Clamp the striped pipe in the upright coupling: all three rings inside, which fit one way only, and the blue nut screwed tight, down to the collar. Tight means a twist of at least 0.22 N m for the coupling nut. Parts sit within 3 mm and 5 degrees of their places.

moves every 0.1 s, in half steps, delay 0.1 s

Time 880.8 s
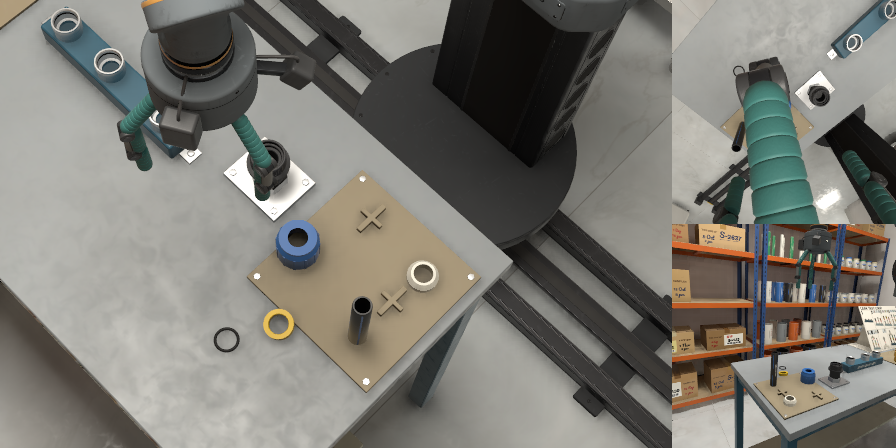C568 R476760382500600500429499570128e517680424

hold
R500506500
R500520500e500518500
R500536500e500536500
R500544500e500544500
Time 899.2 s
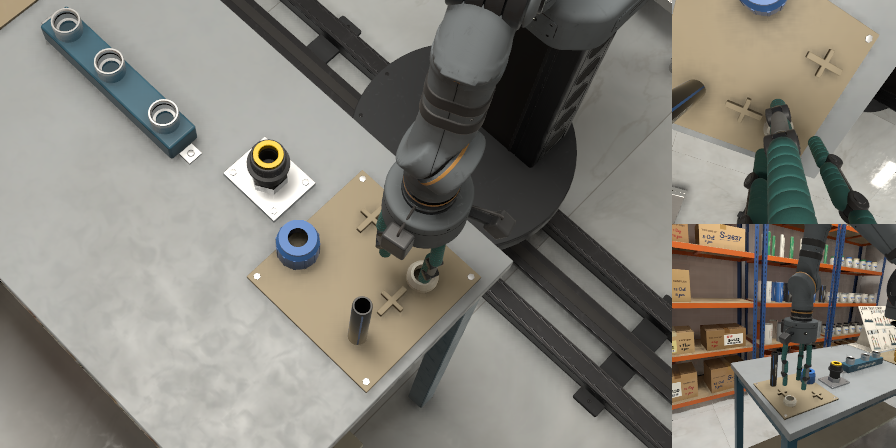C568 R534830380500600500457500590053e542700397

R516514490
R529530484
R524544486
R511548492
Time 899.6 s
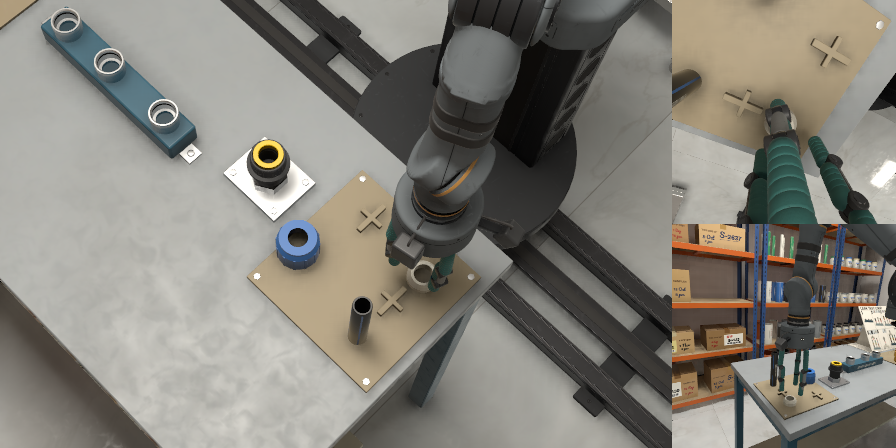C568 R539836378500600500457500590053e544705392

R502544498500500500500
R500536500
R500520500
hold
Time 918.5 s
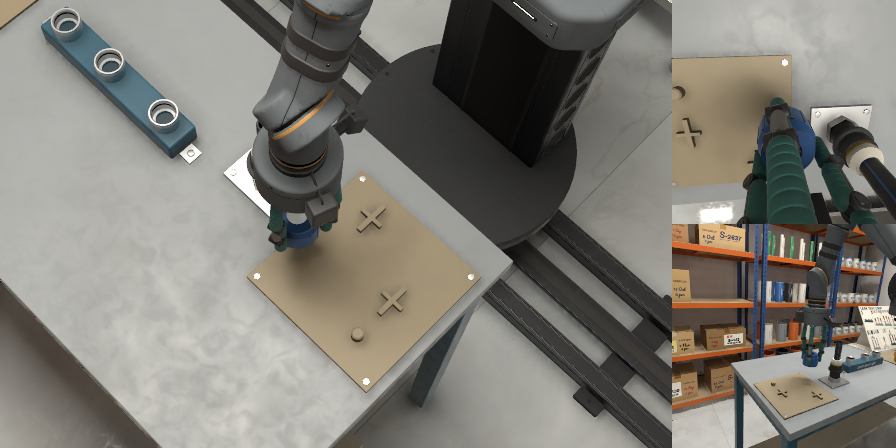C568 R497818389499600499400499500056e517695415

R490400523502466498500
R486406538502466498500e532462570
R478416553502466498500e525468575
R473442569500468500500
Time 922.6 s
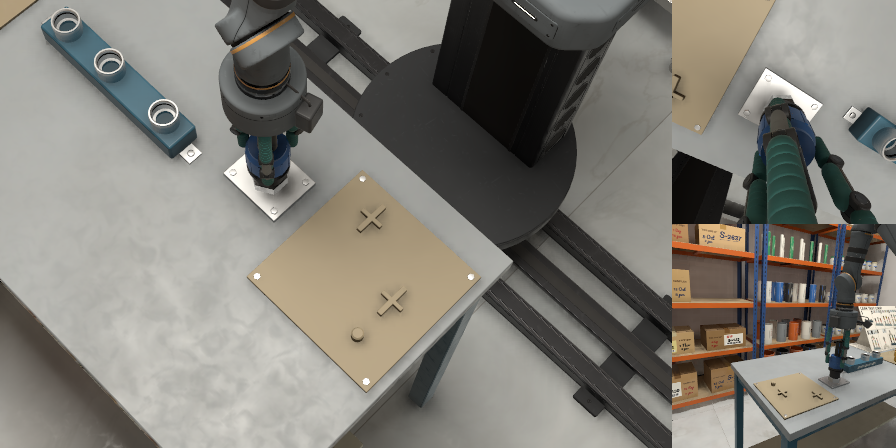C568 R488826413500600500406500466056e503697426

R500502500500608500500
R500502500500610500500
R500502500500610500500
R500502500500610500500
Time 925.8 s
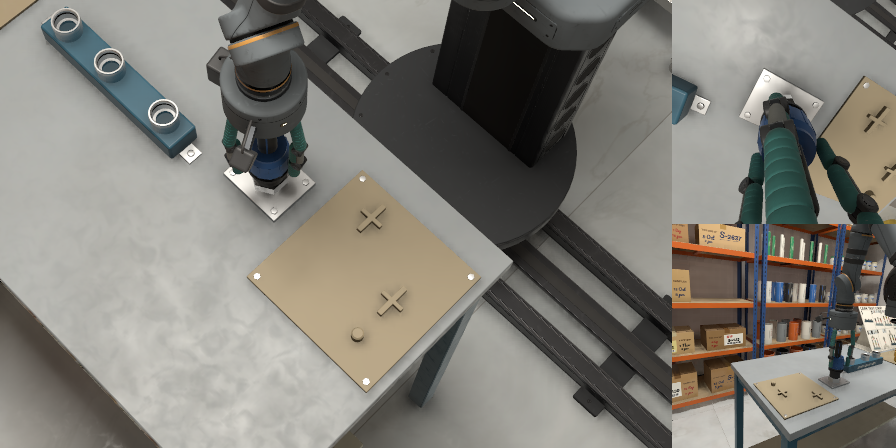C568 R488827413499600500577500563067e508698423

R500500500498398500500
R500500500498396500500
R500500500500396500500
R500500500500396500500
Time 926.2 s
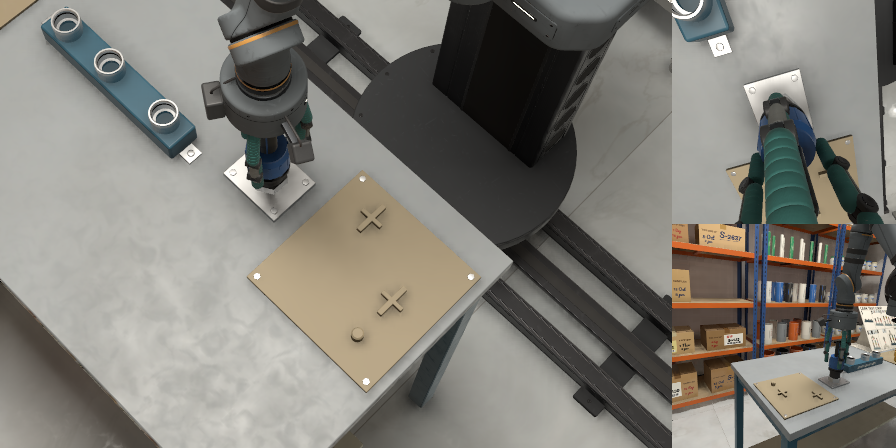C568 R488827413500600500520500598067e507698424

R500500500500398500500
R500500500500398500500
R500500500500396498500
R500500500500396498500
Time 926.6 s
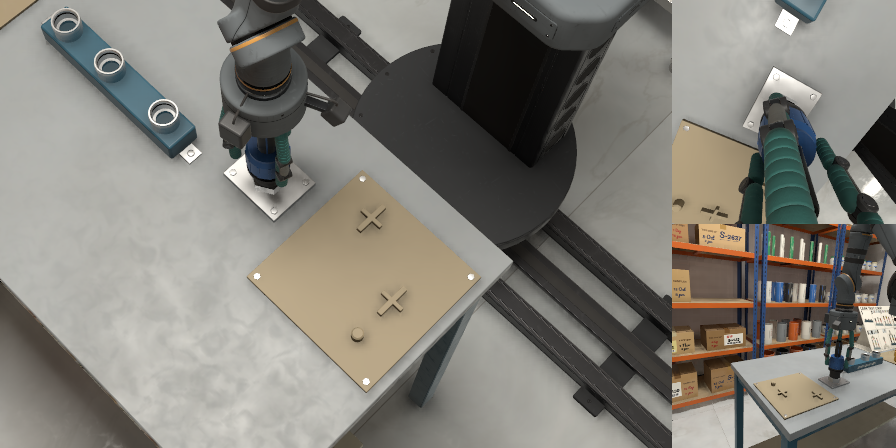C568 R488827413500600500437500578067e504697424

R500502500500398500500
R500502500500398500500
R500500500500398500500
R500500502500396500500
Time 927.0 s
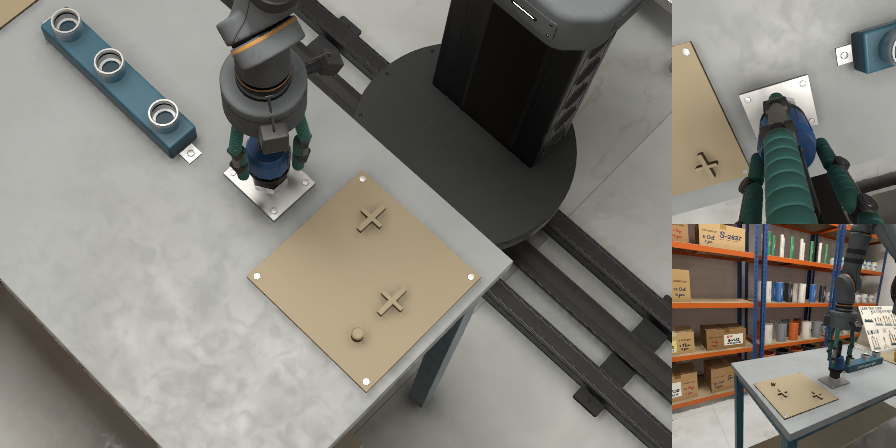C568 R488827413500600500401500511067e503697425

R500500502500396500500
R500500500500398500500
R500500500500398500500
R500500500500396498500
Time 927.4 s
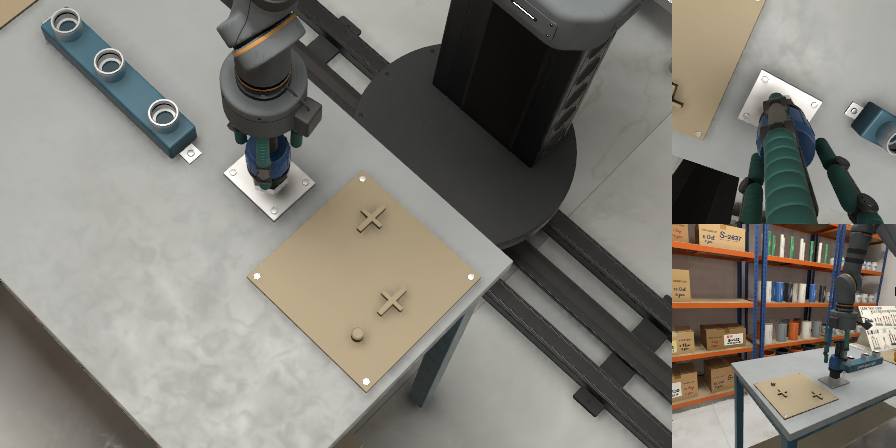C568 R488827413499600500422500438067e502697426

R500500500500396498500
R500500500500398500500
R500500500498398500500
R500500500500404500485
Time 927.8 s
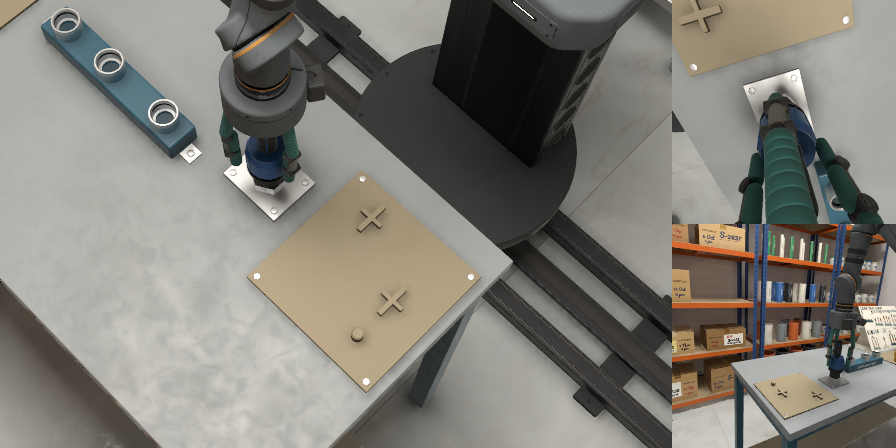C568 R488827413500600500488500401067e501697428

R500500500500442500500
R500500500500484500500
R500500500500508500500
R500500500500522500500
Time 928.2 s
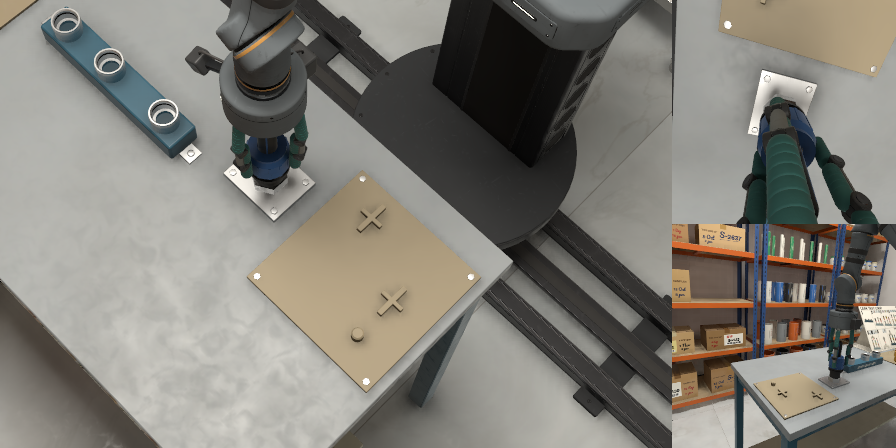C568 R488827413500600500522500403057e501697428

R500500500500556500500
R500500500500588500494
R500500500500602500500
R500500500500604500500
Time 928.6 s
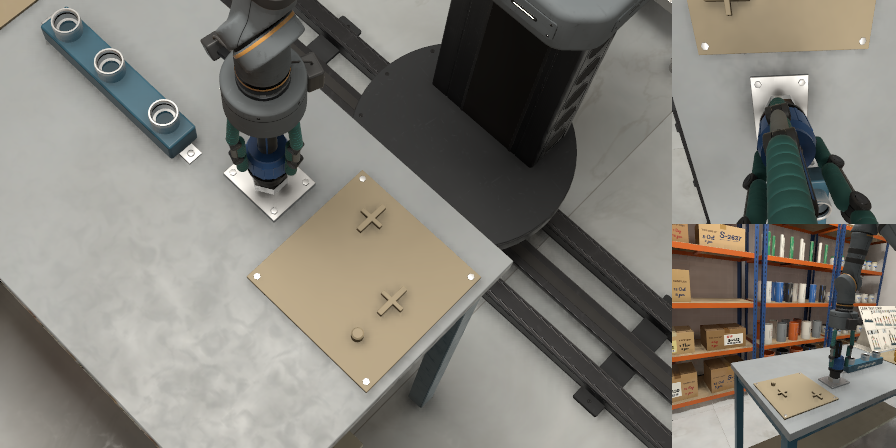C568 R488827413500600500474500403056e501697427

R500500500500604500500
R500500500500604500500
R500500500500604500500
R498500500500604500500
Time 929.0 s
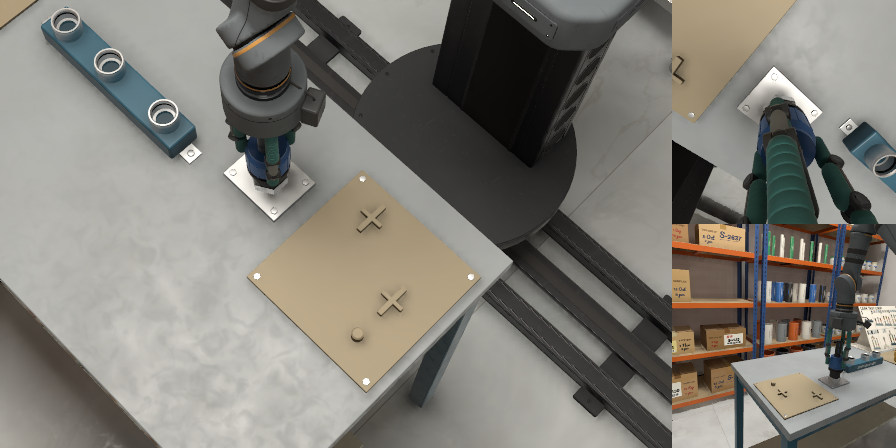C568 R488827413500600500419500442056e502697426

R498500500500604500500
R498500500500604500500
R500500500500602500500
R500500500500602500500
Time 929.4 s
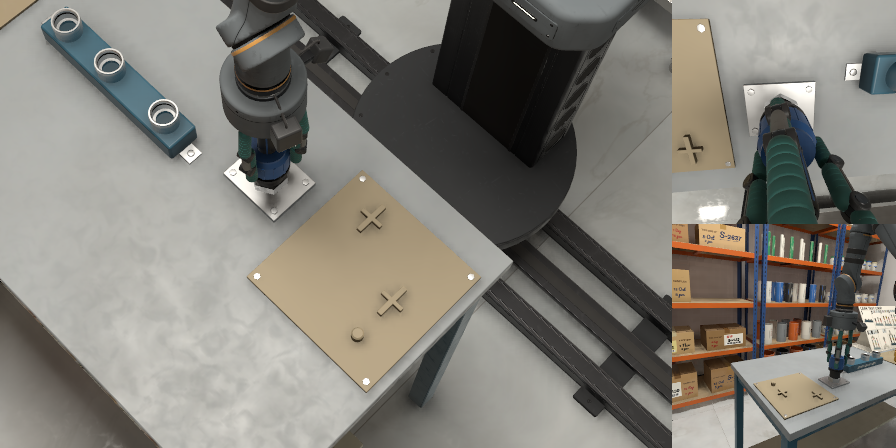C568 R488827413500600500403500526056e503697425

R498500500500604500500
R498500500500604500500e513504494
R498500500500604500500
R500500500500604500500
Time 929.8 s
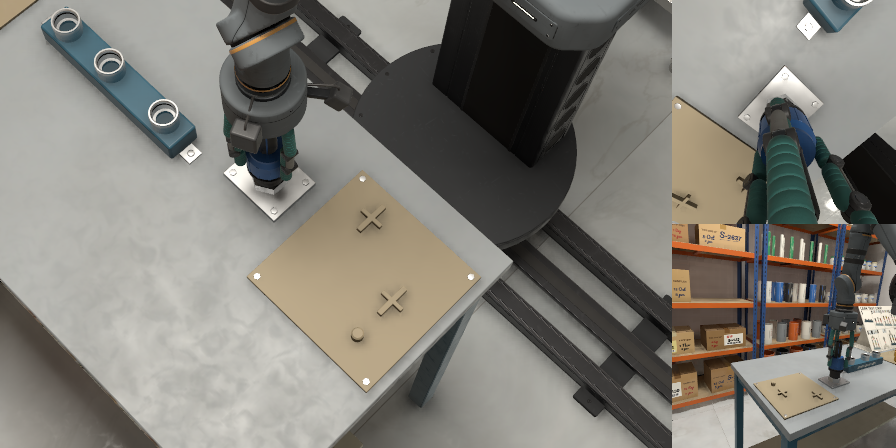C568 R488827413500600500449500586056e505698424

R498500500500604500500
R498500500500604500500
R498500500500604500500
R498500500500604500500
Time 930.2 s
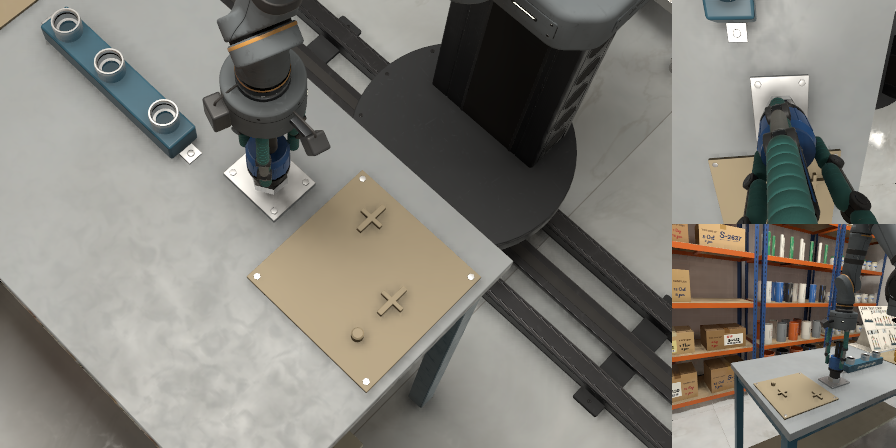C568 R488827413500600500525500597056e507698423

R500500500500604500500
R500500500500604500500
R498500500500604500500
R498500500500604500500
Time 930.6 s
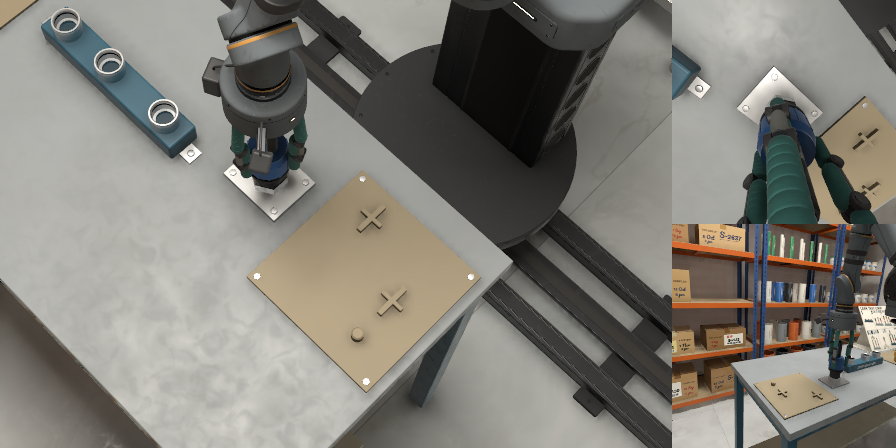C568 R488827413500600500586500550056e509699423

R498500500500604500500
R498500500500604500500
R498500500500604500500
R498500500500604500500
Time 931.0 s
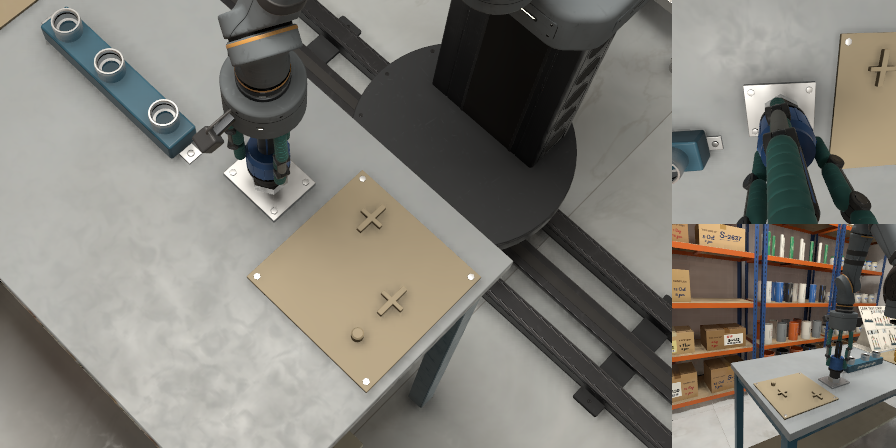C568 R488827413500600500597500474056e511700423

R498500500500604500500
R498500500500596500500
R498500500500560500500
R498500500500522500500
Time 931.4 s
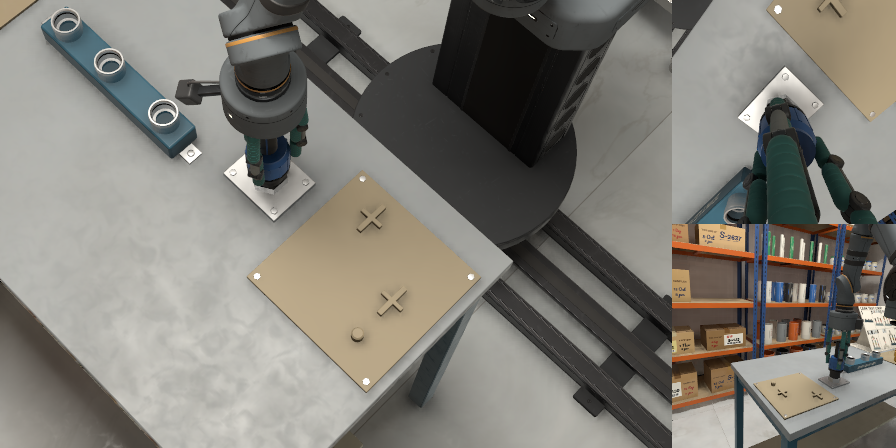C568 R488828413500600500556500417056e513701423

hold
hold
R498500500500494500514
R498500500500482500511
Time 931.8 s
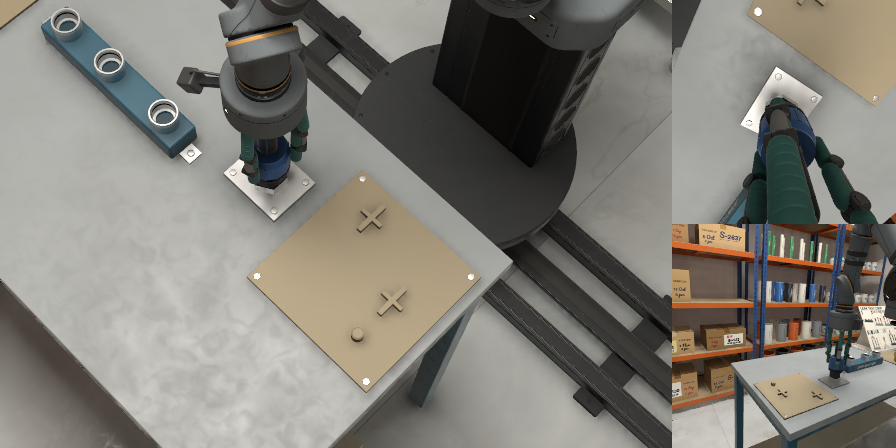C568 R488828413500600500552500415056e513701423

R498500500500446500500
R502500500500412500500
R502500498500398500500
R502500500500396500500
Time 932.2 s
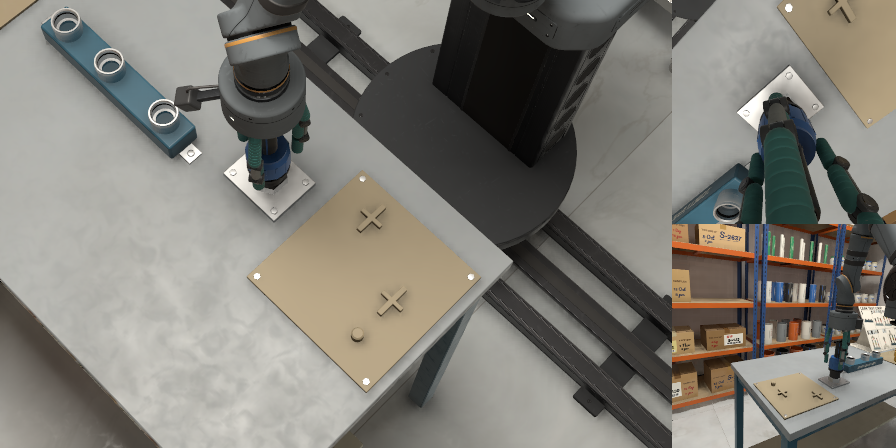C568 R487827413500600500585500448067e512700423

R500500500500396500500
R500500500500396500500
R500500500500396500500
R502500500500396498500
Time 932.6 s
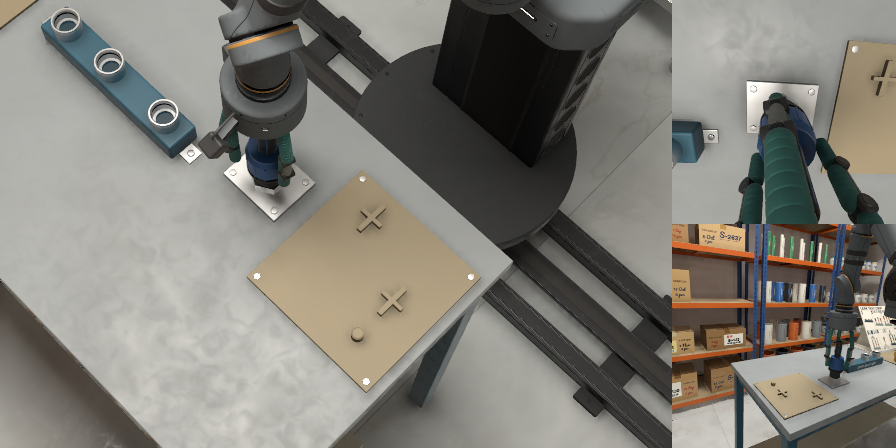C568 R487827413499600500597501524067e510699423

R500500500500396498500
R500500500498396500500
R500500500498396500500
R500500500500396500500
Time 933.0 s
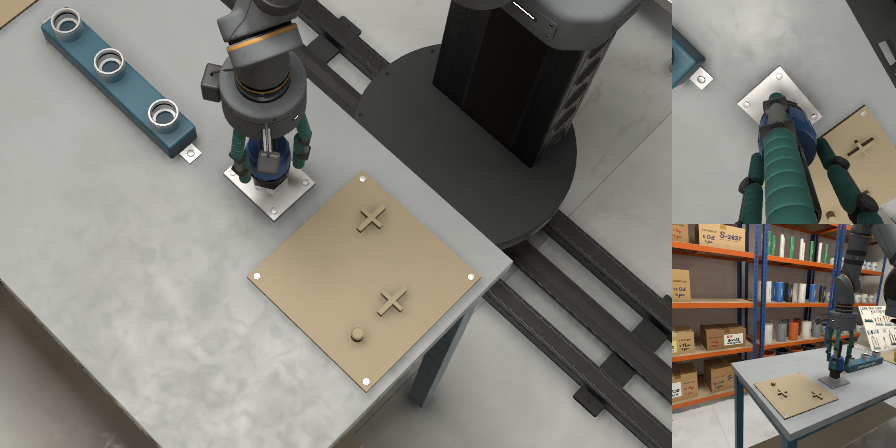C568 R488827413500600500551500586067e507699423

R500500500500396500500
R500500500500398500500
R500500502500398500500
R500500500500396500500
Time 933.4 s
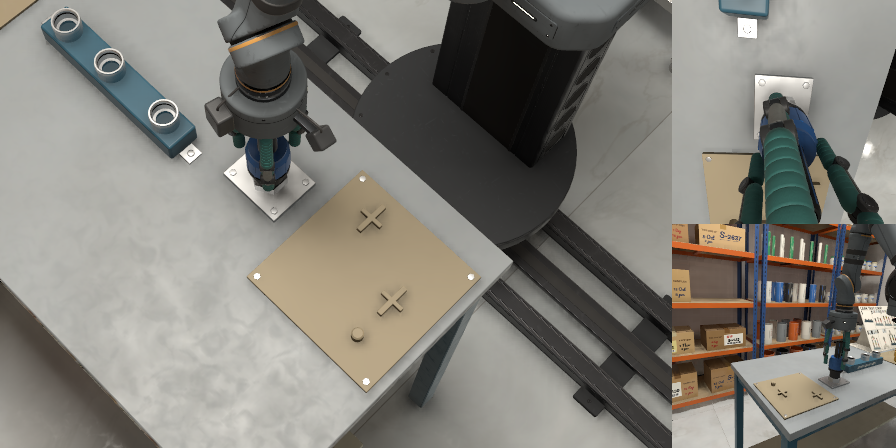C568 R488827413500600500476500597067e505698423

R500500500500396500500
R500500500500396498500
R500500500500396498500
R500500500500396500500
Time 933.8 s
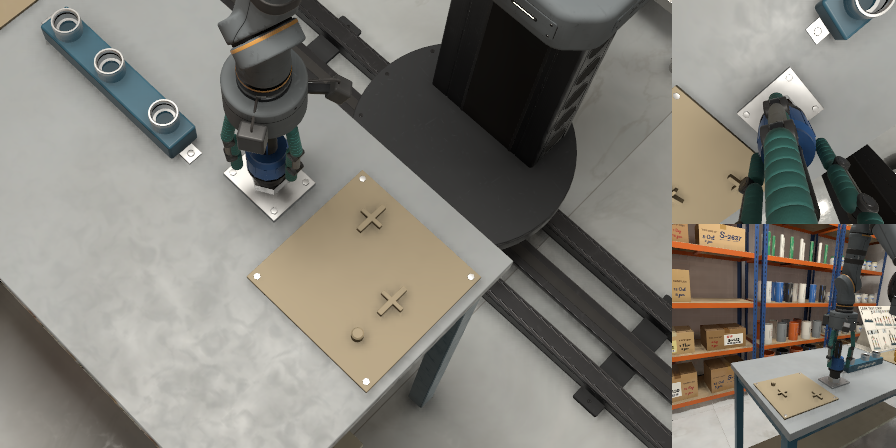C568 R488827413500600500414500551067e503698424

R500502500500396500500
R500500500500398500500
R500500500500398500500
R500500500500396500500
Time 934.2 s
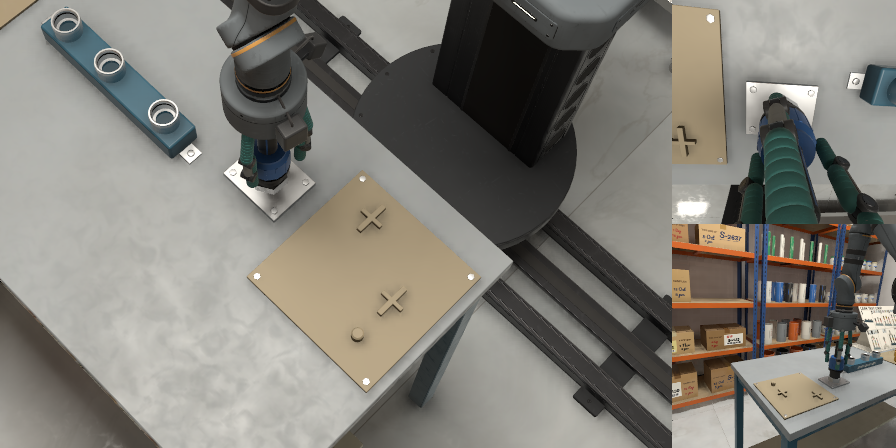C568 R488827413500600500403500476067e502697425

R500500500500396500500
R500500500500396498500
R500500502500396498500
R500500500500396500500
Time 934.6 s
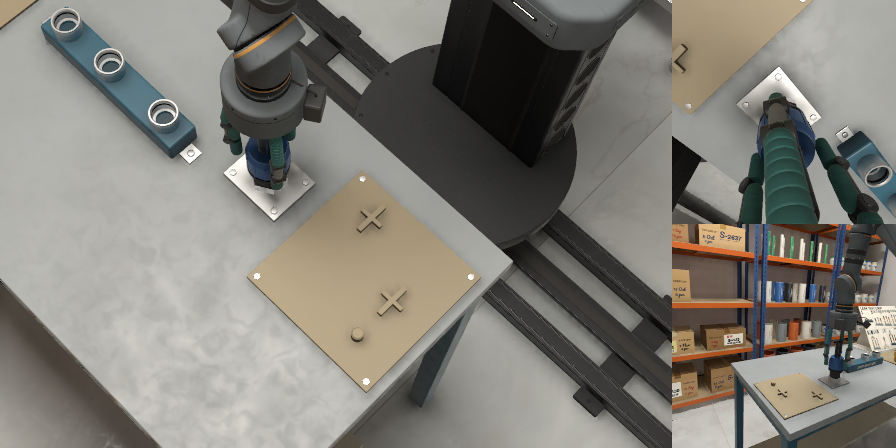C568 R488827413500600500449500414067e501698426

R500500500498396500500
R500500500500404500485
R500500500500442500500
R500500500500484500500
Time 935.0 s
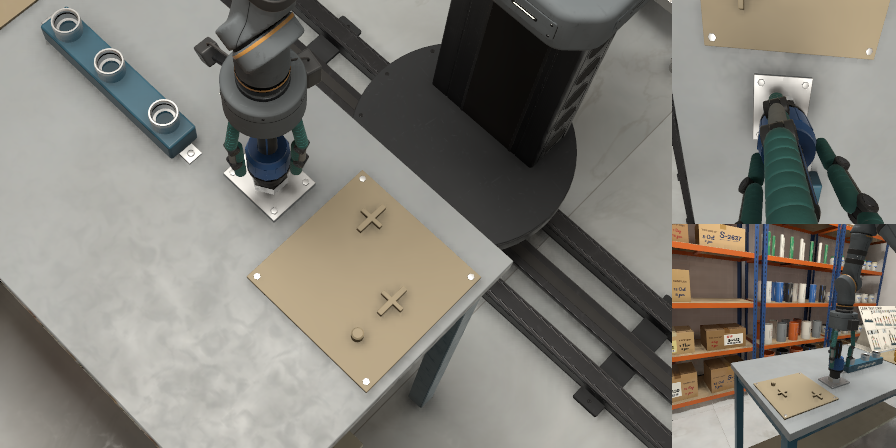C568 R488827413500600500519500402066e501698427

R500500500500508500500
R500500500500522500500
R500500500500556500500
R500500500500588500495
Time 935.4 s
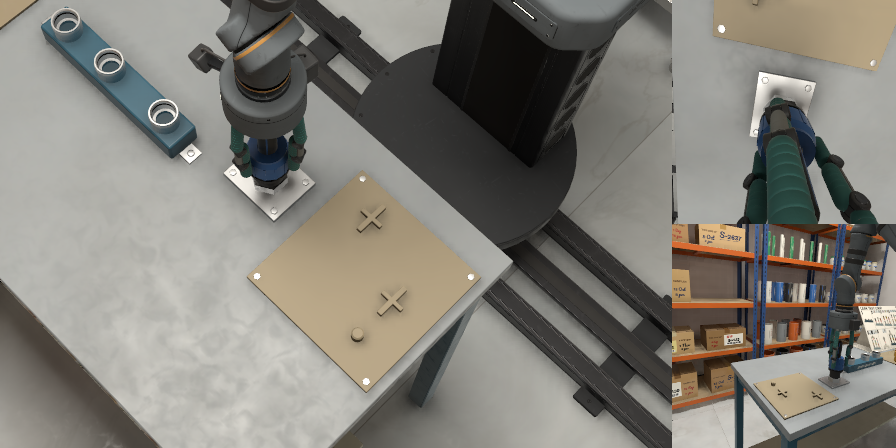C568 R488827413500600500514500401056e501698427

R500500500500602500500
R500500500500604500500
R500500500500604500500
R500500500500604500500
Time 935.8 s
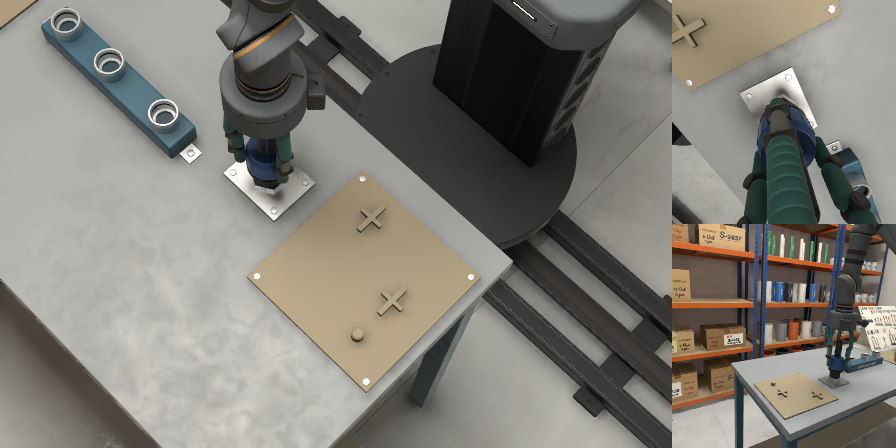C568 R488828413500600500438500422055e501698426

R498500500500604500500
R498500500500604500500
R498500500500604500500
R498500500500604500500
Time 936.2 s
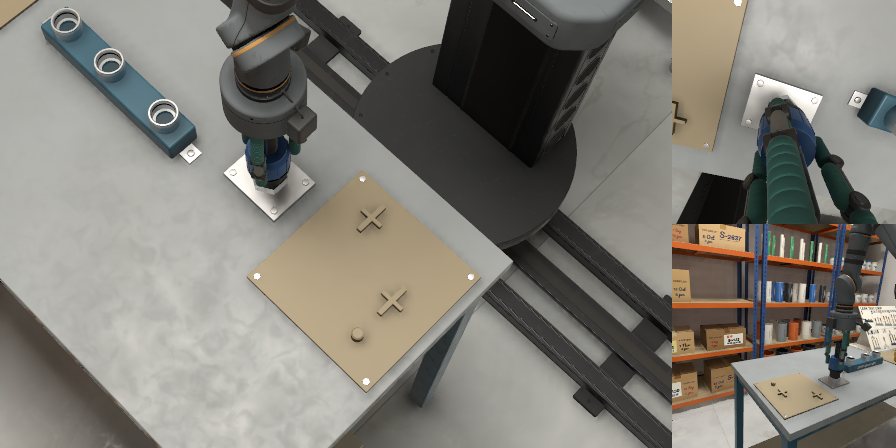C568 R488828413500600500401500489055e502698425

R498500500500604500500
R498500500500604500500
R498500500500604500500
R498500500500604500500
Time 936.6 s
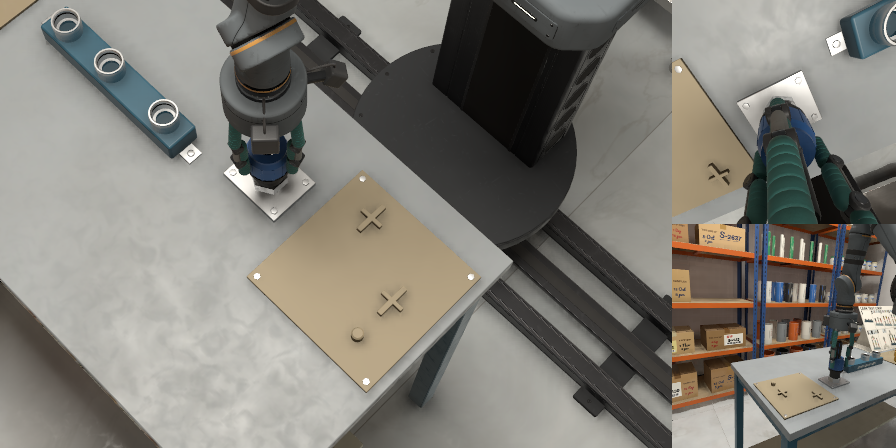C568 R488828413500600500422500562055e503698424

R498500500500604500500
R498500500500604500500
R498500500500604500500
R498500500500604500500
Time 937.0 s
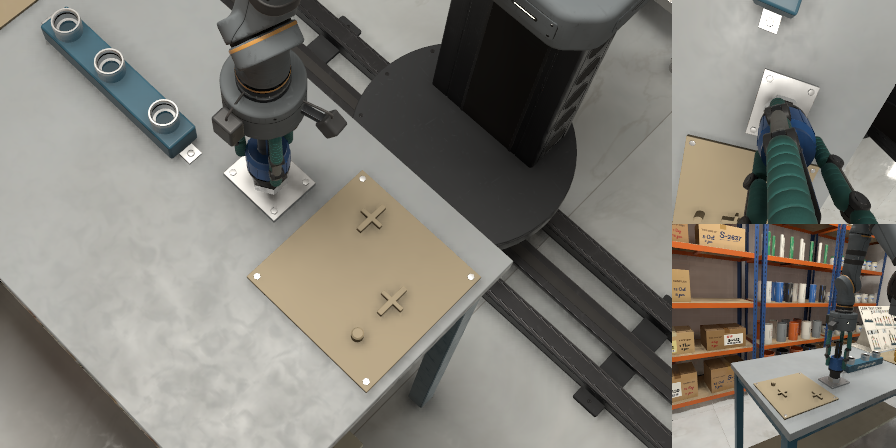C568 R488828413500600500489500599055e505698423

R498500500500604500500
R498500500500604500500
R498500500500604500500
R500500500500604500500
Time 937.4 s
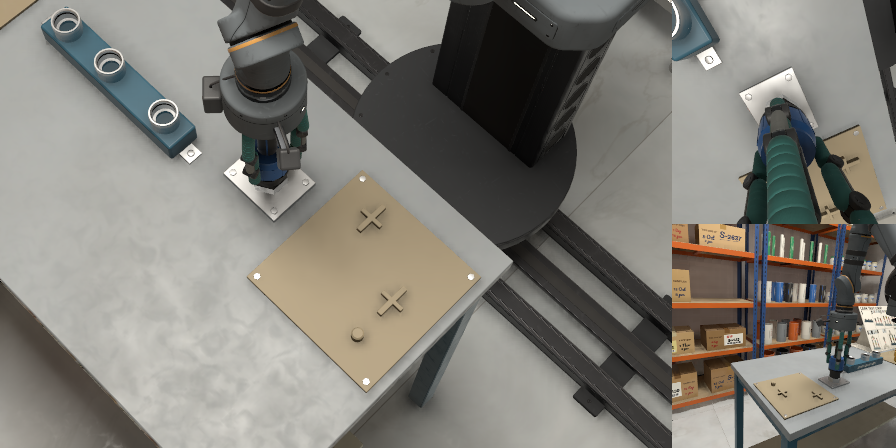C568 R488828413500600500562500578055e507699423

R500500500500604500500
R498500500500604500500
R498500500500604500500
R498500500500604500500
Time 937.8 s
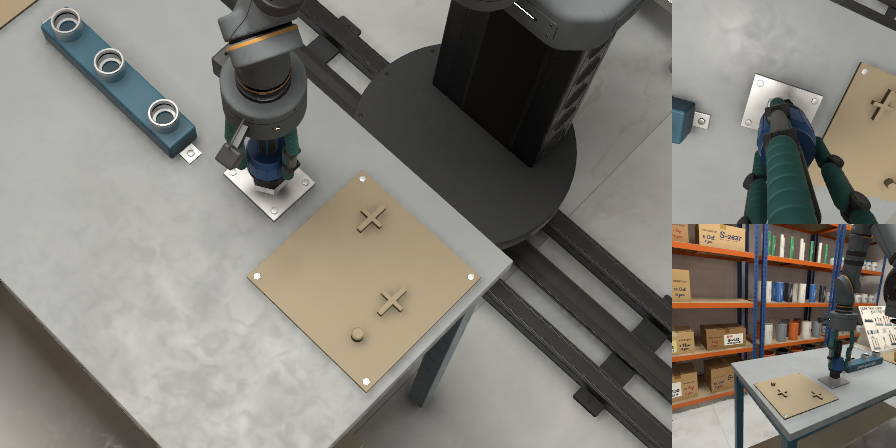C568 R488828413500600500599500511055e509700423

R500500500500604500500
R500500500500604500500
R500500500500604500500
R498500500500596500500
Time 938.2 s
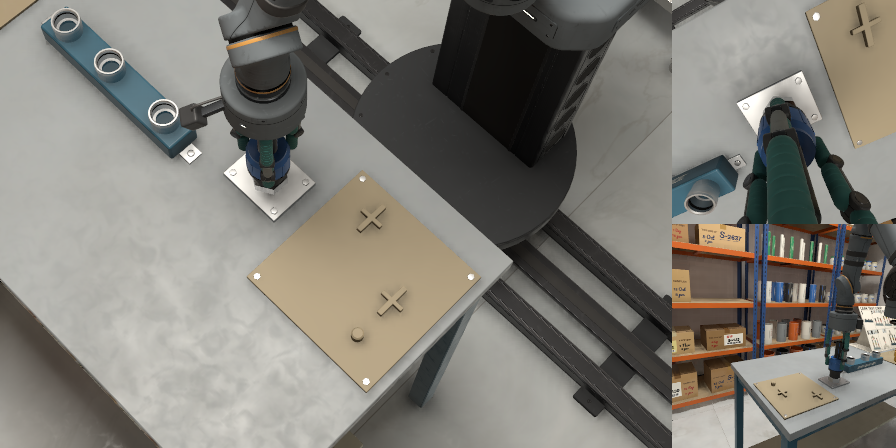C568 R488828413500600500584500445055e511701423

R498500500500560500500
hold
hold
R498500498500500500500
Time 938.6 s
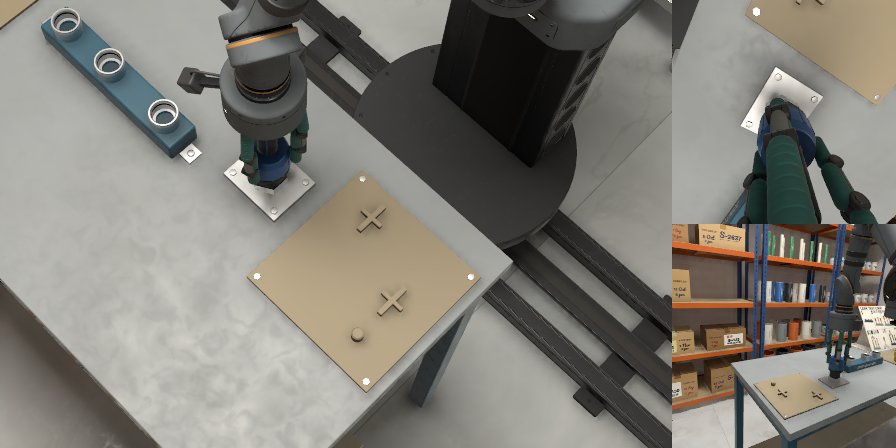C568 R488828413500600500550500414055e512701423

hold
hold
R498500500500492500514
R498500500500482500511
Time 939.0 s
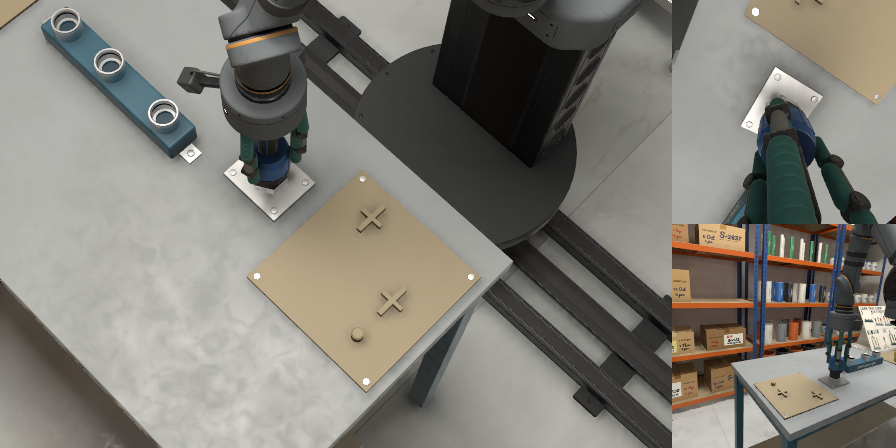C568 R488828413500600500550500414056e512701423

R500500500500450500500
R502500500500420500500
R502500500500406500500
R500500500500402500500
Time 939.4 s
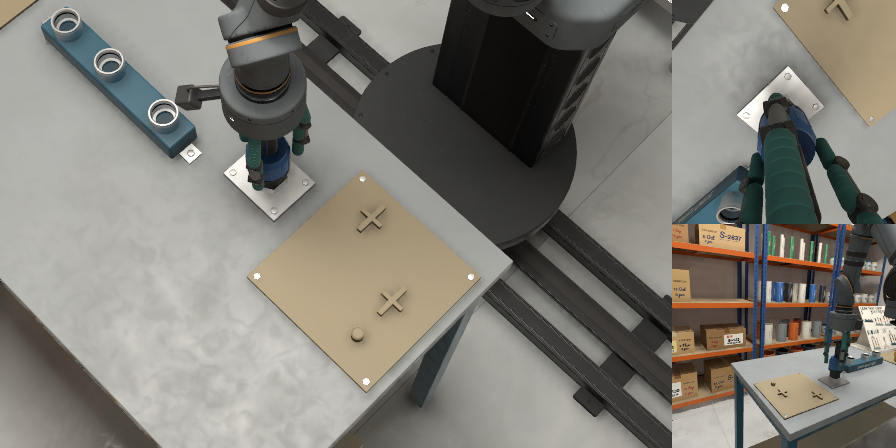C568 R488828413500600500582500443067e511701423

R500500500500402500500
R500500500500404500500
R502500500500404498500
R500500500500404498500
